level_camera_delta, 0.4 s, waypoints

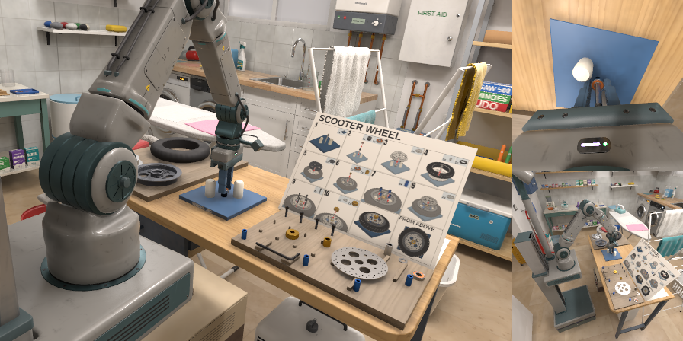R -44 440 1011, -1 100 -1, -37 -1 -93, 24. Base. Camera 482, 4 35 94, 99 -10 0

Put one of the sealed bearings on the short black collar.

R500502500500500500515 B500500500
